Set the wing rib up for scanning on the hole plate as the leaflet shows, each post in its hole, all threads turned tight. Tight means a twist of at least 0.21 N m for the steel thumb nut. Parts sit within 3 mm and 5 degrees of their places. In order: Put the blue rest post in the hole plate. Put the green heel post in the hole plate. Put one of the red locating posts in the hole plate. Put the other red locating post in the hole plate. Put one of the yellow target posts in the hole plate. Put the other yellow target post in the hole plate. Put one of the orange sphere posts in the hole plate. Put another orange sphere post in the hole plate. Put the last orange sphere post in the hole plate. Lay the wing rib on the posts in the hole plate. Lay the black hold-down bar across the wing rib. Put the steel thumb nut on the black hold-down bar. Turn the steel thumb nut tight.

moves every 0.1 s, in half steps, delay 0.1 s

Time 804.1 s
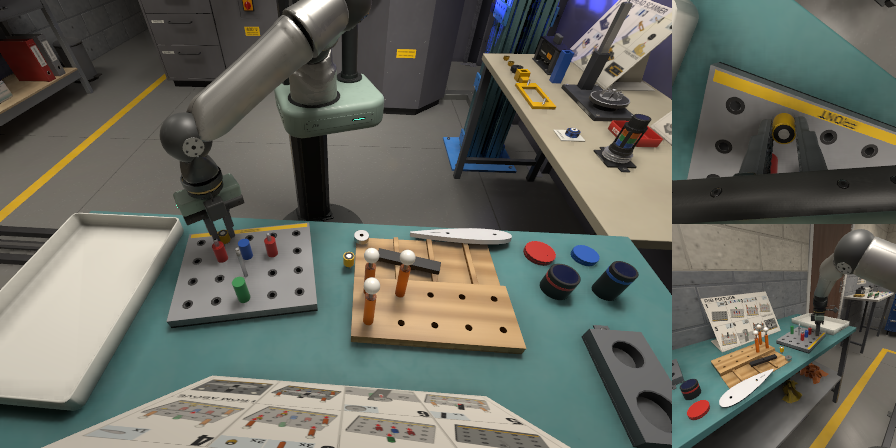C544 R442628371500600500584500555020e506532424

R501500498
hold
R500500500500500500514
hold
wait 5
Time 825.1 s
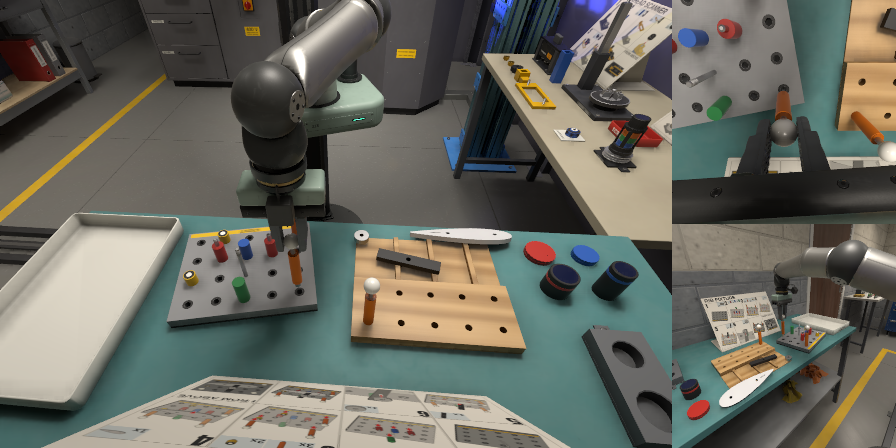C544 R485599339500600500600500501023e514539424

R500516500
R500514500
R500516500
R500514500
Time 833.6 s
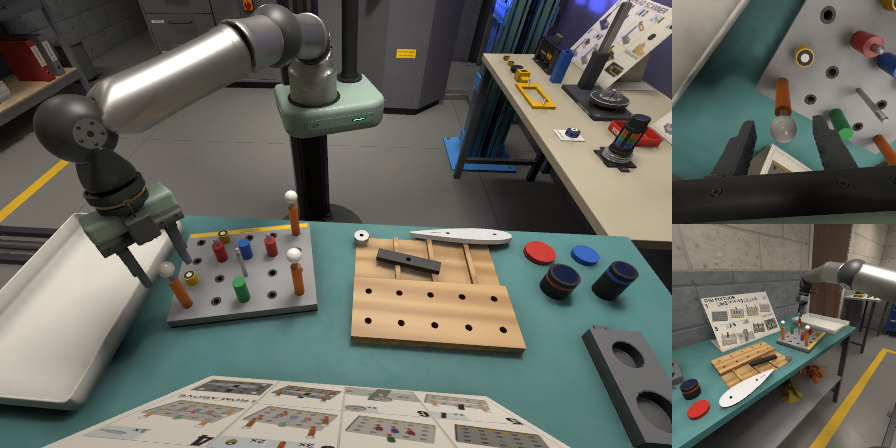C544 R435604332512599488571500570065e475545417

R534454511500494500500
R569470520501490503500
R600484530501486504500e610452518
R615496534503482505500
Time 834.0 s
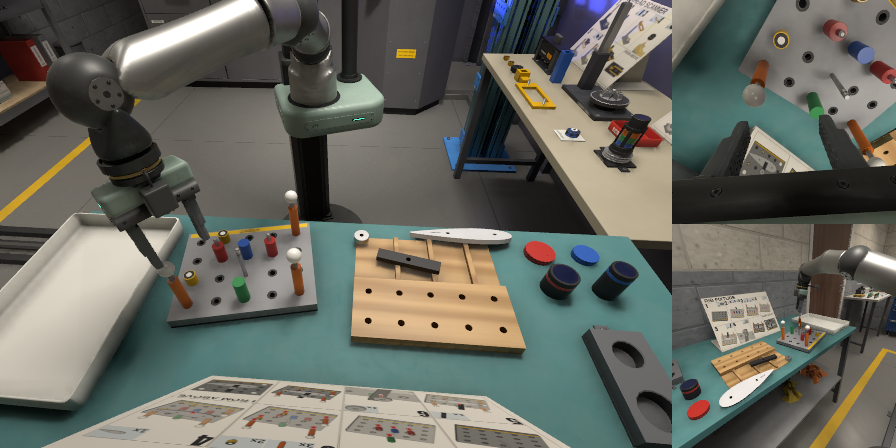C544 R446596336512599488567501574065e483537420

R617500535503482505500
R617504535503482505500
R619508536501482504500e594472540
R617510535501482504500e590482541
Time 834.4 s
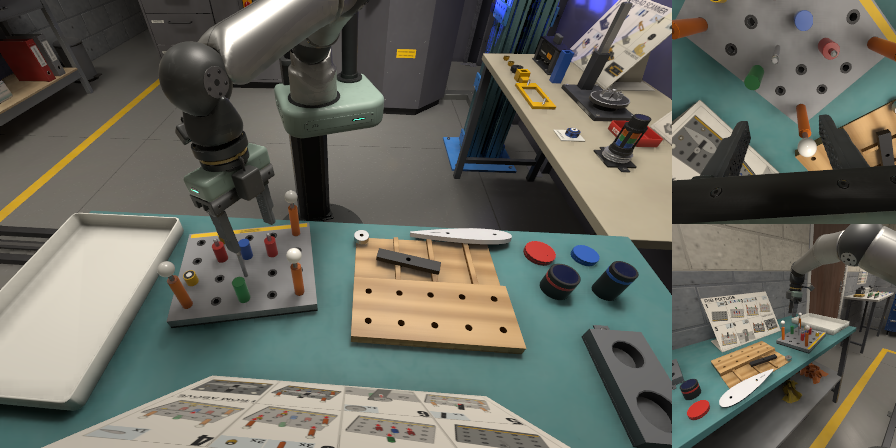C544 R469596343510599491558502582065e506527427

R615510534503482505500e580484544
R617512535503482505500e575486547
R617514535501482504500e571490548
R615518534501482504500e566494548
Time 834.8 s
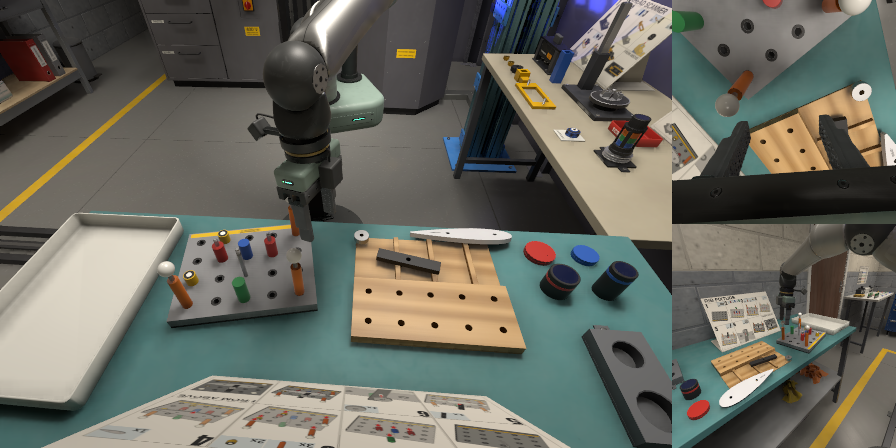C544 R498598352507599492544504590065e525523437

R615518534501482504500e563498547
R618518533501484504500e559502546
R618520533501484504500e555506545
R615524534501482504500e551508544
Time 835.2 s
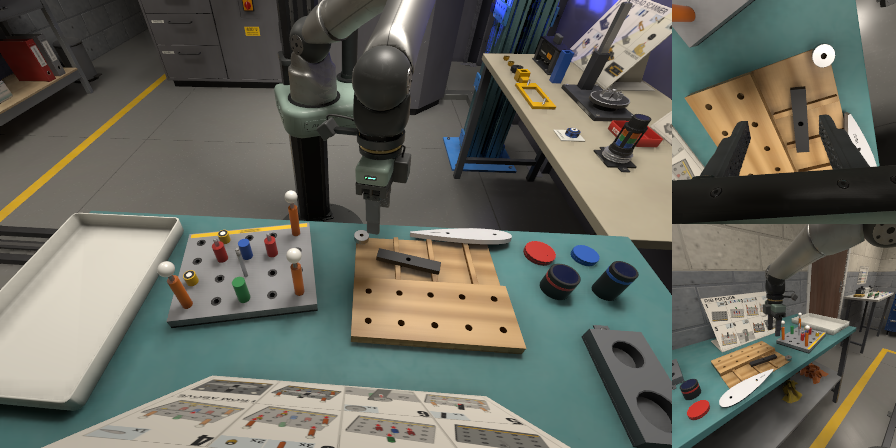C544 R524602359505600493532505595065e539523448

R613524534499482504500e549512543
R615526534499482504500e548518540
R613530534499482504500e545522537
R614534532499484504500e542526534
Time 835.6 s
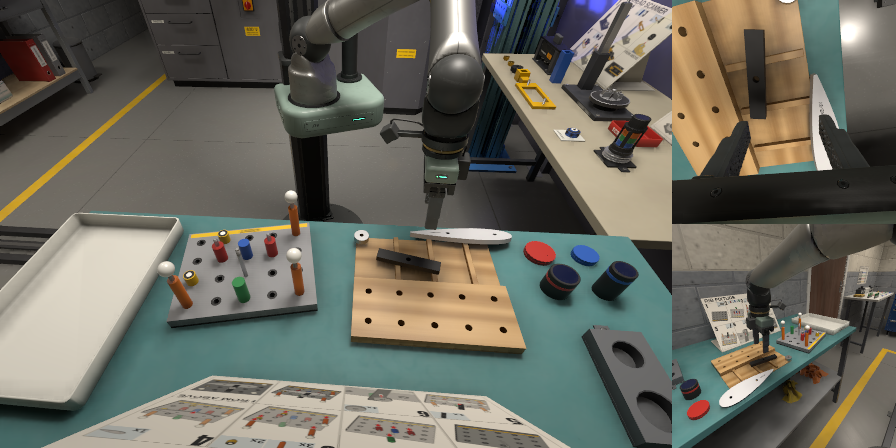C544 R549608367502600493518507598065e550526457

R610538531499484504500e539532529
R602544530499484504500e535536522
R588550526499486504500e530538518
R562548517499490502500e522534509
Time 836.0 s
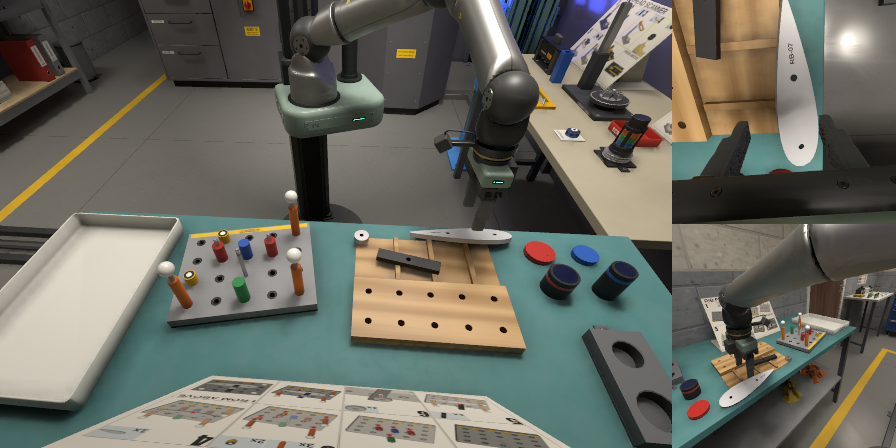C544 R569616373500600492507508599065e558532464

R535542509e514526502
R513524504
hold
hold
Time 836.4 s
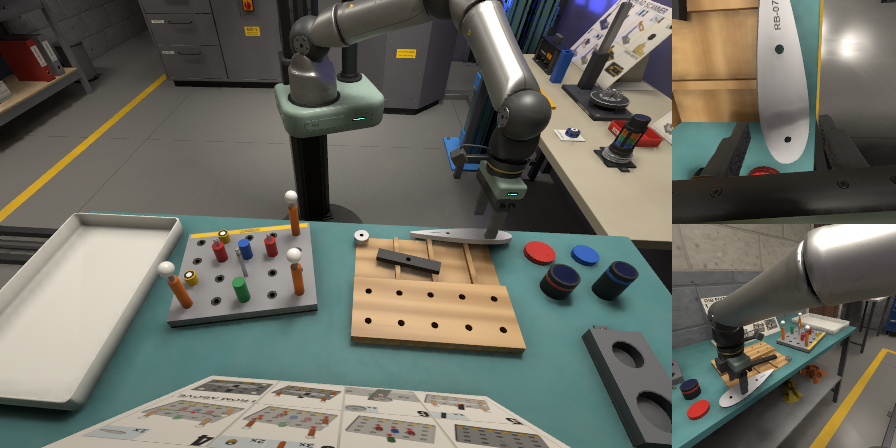C544 R578624376499600492503508600065e562538465

hold
R501518498
R501534496
R502538494
R501532496
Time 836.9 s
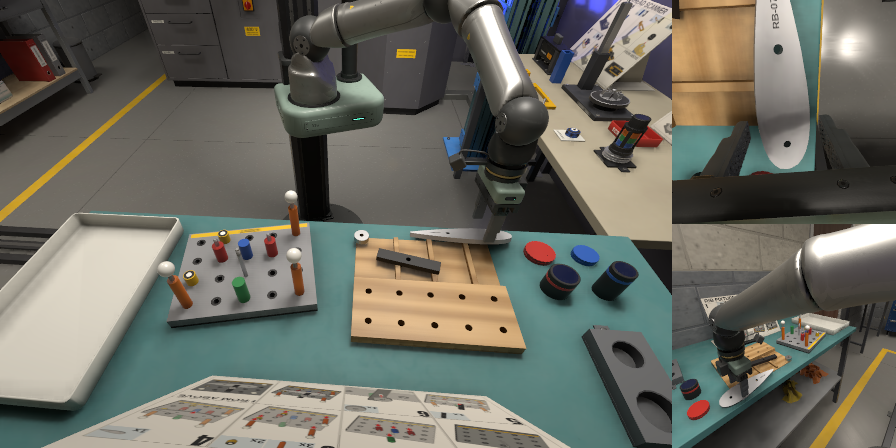C544 R579628376499600492503508600065e562540464

R499524497
R501516498
R500508500
hold
